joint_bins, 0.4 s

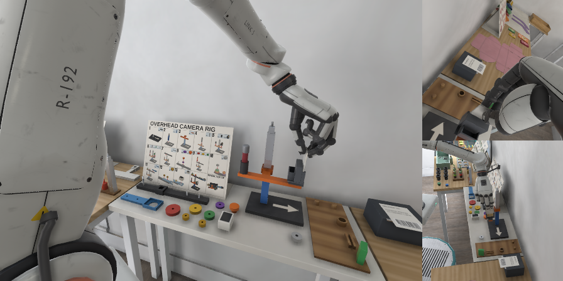R joints -3 13 96 -62 74 74, 658 -89 285, 9 1 -100, 29 -96 2, 0, tips 21 56 176, 34 75 178, 9 76 178, -15 61 80, -31 59 72. Torso joints 472. Camera 74 -211 481, 72 62 -31, 65 -76 1

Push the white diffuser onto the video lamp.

127 133 127 125 129 129 0 128 128 128 128 128 128 128 128 128 128 128 128 128 128 128 128
